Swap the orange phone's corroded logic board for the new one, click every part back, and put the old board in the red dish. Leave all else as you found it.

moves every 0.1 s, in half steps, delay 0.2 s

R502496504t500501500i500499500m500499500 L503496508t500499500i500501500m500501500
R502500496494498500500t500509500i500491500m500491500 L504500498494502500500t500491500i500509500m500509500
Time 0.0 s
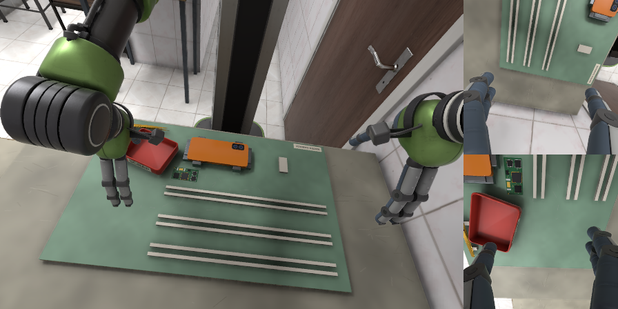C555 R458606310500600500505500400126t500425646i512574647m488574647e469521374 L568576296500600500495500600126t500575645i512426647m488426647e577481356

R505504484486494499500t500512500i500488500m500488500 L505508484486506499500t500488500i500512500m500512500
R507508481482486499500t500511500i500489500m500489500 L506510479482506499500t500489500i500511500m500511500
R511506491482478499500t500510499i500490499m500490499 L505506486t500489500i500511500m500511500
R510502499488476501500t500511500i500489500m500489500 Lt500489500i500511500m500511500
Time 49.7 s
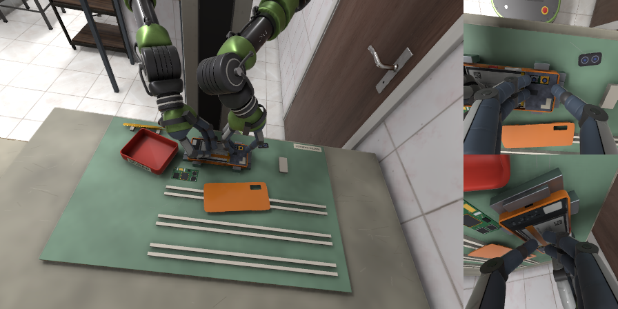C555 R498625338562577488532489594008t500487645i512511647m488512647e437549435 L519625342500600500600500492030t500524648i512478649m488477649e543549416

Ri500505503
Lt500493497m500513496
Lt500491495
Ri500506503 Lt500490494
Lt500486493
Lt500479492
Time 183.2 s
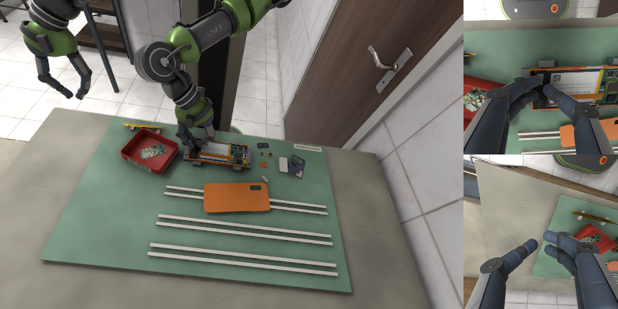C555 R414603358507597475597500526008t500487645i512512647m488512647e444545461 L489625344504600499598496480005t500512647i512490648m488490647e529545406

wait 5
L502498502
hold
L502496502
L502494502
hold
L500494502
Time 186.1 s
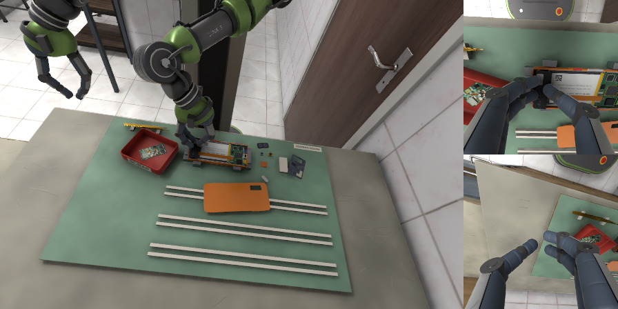C555 R414603358507597475597500526008t500487645i512512647m488512647e444545461 L488624344501600500599499487006t500512646i512490648m488489647e528545405

L500500502502494502500
L500500502
hold
L500502502
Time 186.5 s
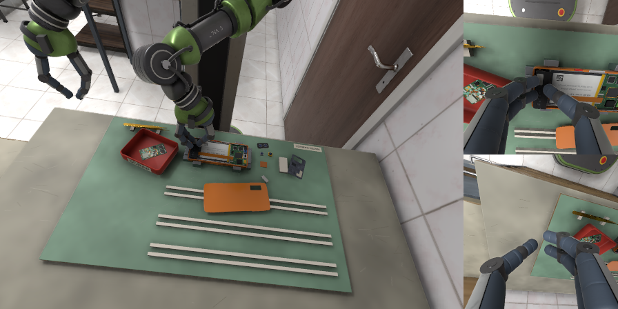C555 R414603358507597475597500526008t500487645i512512647m488512647e444545461 L488624343500600501600500490006t500512646i512490648m488489647e528545404

L500504502
hold
hold
hold
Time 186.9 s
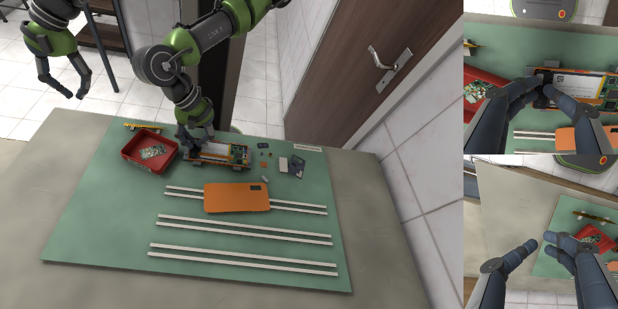C555 R414603358507597475597500526008t500487645i512512647m488512647e444545461 L488625343500600502600500491006t500512646i512490648m488489647e528545404

hold
Lt500494497i500505497m500505498
Lt500498499i500501499m500501499
Lt500501499i500498499m500498499
Lt500502499
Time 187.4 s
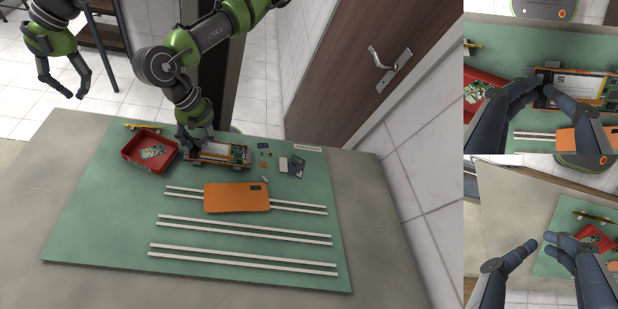C555 R414603358507597475597500526008t500487645i512512647m488512647e444545461 L488625343500600502600500491006t500512646i512490647m488489647e528544404

Li500498500m500498500
hold
Li500499500
hold
L502496502
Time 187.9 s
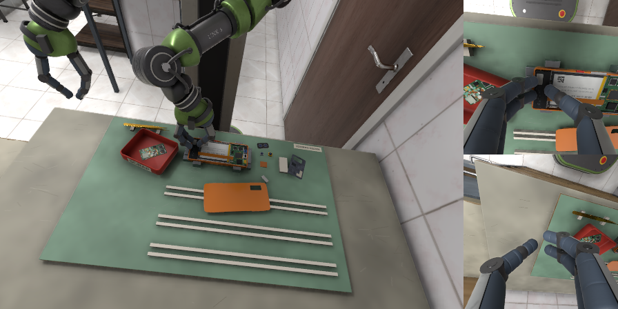C555 R414603358507597475597500526008t500487645i512512647m488512647e444545461 L488625343500600502600500491010t500514645i512487647m488487647e528544404

L502494502
L502492502
L502490502
L502488502
L500484502
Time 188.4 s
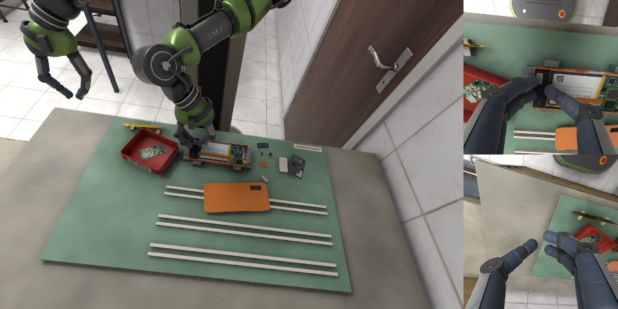C555 R414603358507597475597500526008t500487645i512512647m488512647e444545461 L488624343500600502600500491010t500514645i512487647m488487647e528545404

hold
L500492502
hold
L502498502
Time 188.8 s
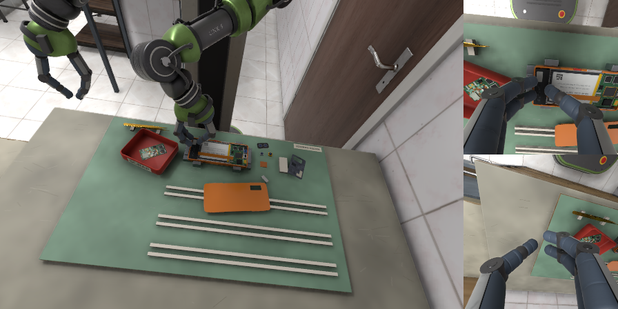C555 R414603358507597475597500526008t500487645i512512647m488512647e444545461 L488622343500600502600500491010t500514645i512487647m488487647e528545404

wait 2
L500498502499500504500t500509500i500491500m500491500
L500498500500500508500t500510500i500490500m500490500
L498496498501500516500m500491500
L497496496501500524500
L497496496502500530500
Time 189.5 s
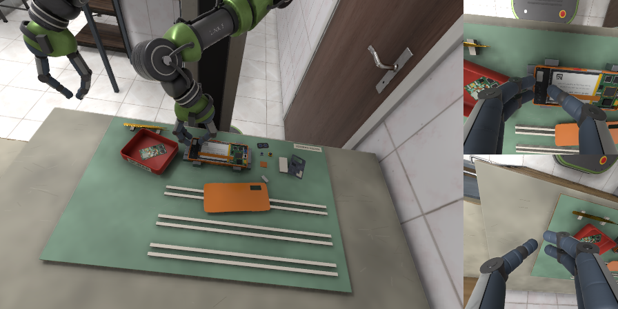C555 R414603358507597475597500526008t500487645i512512647m488512647e444545461 L488622343498600501600502491021t500520645i512482647m488482647e529545405

L495496497500500535500
L495494495501500538500
L495494497501500538500
L495496497503500536500
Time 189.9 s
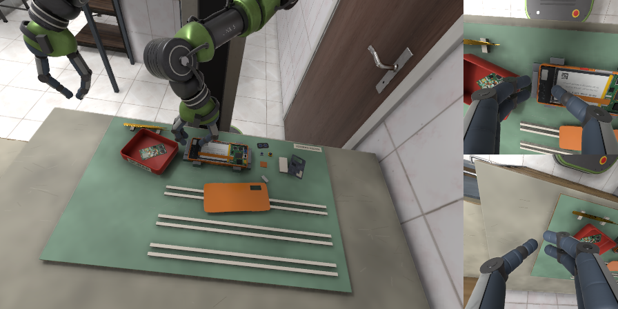C555 R414603358507597475597500526008t500487645i512512647m488512647e444545461 L487622343484599502598517491030t500524645i512477647m488477647e533546408

L495496497502500532500
L495496497501500524500
L498498498501500518500
hold
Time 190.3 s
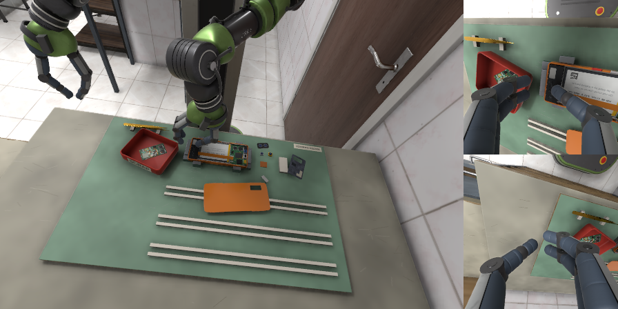C555 R414603358507597475597500526008t500487645i512512647m488512647e444545461 L485621342464593504593537492030t500524645i512477647m488477647e538548411

hold
hold
hold
L500506502
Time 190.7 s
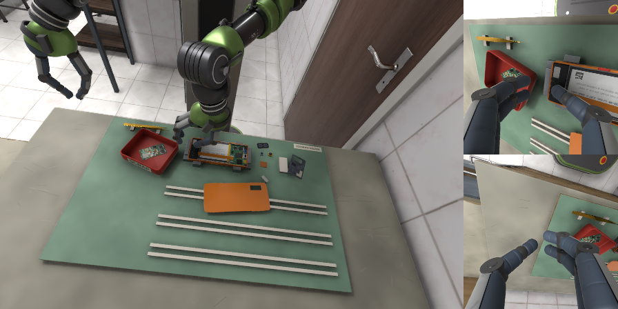C555 R414603358507597475597500526008t500487645i512512647m488512647e444545461 L485621341456590504590544492030t500524645i512477647m488477647e540548412

L500514502498498500500
L503518504
L507520503
L509520502500500500500
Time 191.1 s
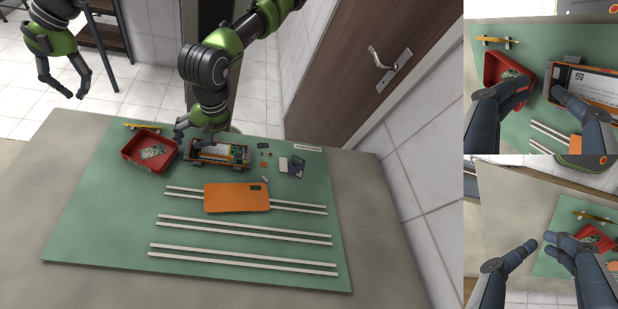C555 R414603358507597475597500526008t500487645i512512647m488512647e444545461 L485622341456590504590544492030t500524645i512477647m488477647e540548412

L509522504t500501501
L507524505t500503502
L505524505t500506503
L503522506t500509504
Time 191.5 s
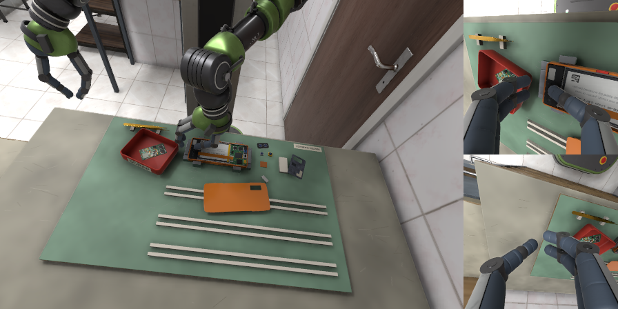C555 R414602358507597475597500526008t500487645i512512647m488512647e444545461 L486624341456590503590544492024t500518643i512477647m488477647e540548412

Lt500512505
Lt500515505
Lt500518506
Lt500520506
Lt500522506
L497516505t500505504i500505500m500505500
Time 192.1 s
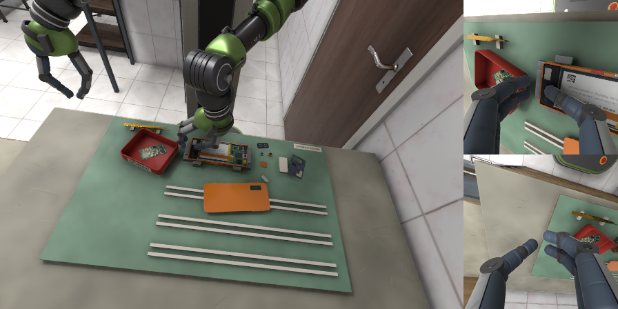C555 R414602358507597475597500526008t500487645i512512647m488512647e444545461 L487625341457590503590543492020t500514642i512477647m488477647e540548412

L495508505t500502503
L493502503i500505500m500505500
L488494502t500506503i500506500m500505500
L486488503t500501501i500503499m500503499
L486482503t500498500i500503499m500503499
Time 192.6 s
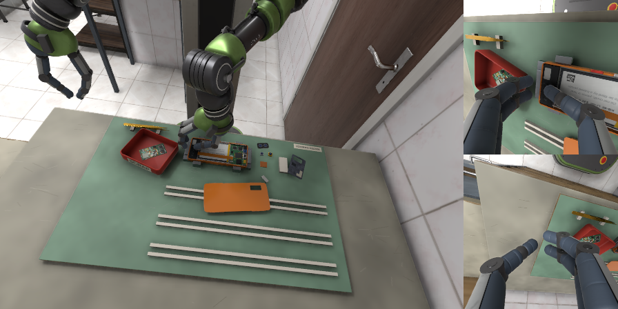C555 R414602358507597475597500526008t500487645i512512647m488512647e444545461 L487625341457590503590543492015t500514643i512481647m488481647e540548412

L490476502t500495499i500503499m500503499
L496468501t500495499i500503499m500504499
L502466502t500501501i500501500m500501500
L510468500498504500500t500494498i500505498m500505498
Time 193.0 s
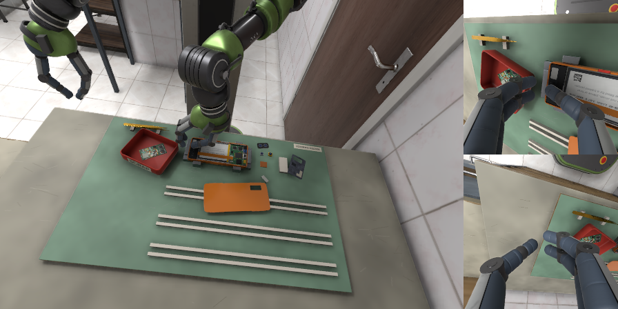C555 R414603358507597475597500526008t500487645i512512647m488512647e444545461 L485622341457590504590544492012t500514644i512485646m488485646e539548412

L525478493497510496500t500503501i500499501m500499501
L542490486495518493500t500503501
L561500478492526489500
L576506473487534486500
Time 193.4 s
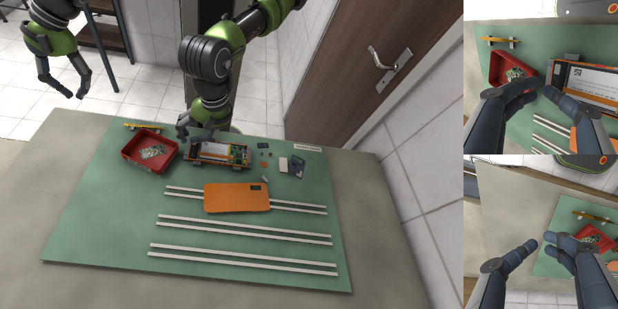C555 R414602358507597475597500526008t500487645i512512647m488512647e444545461 L486617341457590504590543490005t500511644i512489645m488488645e540548413

L586508471485538485500
L592506470484540483500
L592506468484540483500
L594508468484540483500
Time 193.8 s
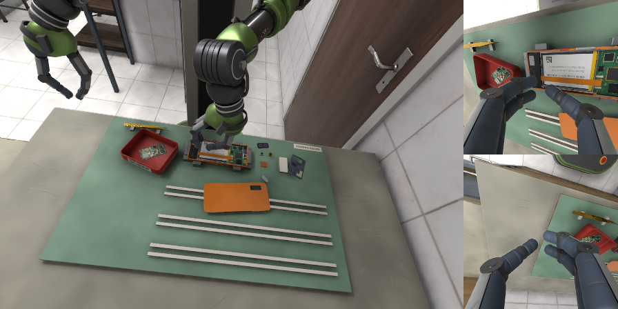C555 R414603358507597475597500526008t500487645i512512647m488512647e444545461 L497618337464593505589536473012t500515645i512486646m488486646e542549414

L592508468484540483500
L592508468486538482500
L592508468486538482500
L592508470484538483500
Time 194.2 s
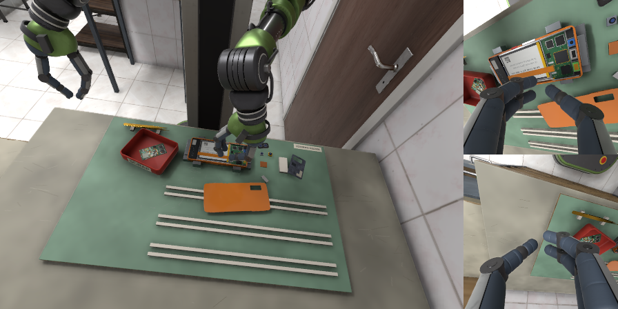C555 R414602358507597475597500526008t500487645i512512647m488512647e444545461 L512619331474596505583525450012t500515645i512486646m488486646e545549416

L586508471485538485500
L577506475487534486500
L561504480490528488500
L544504487492520491500
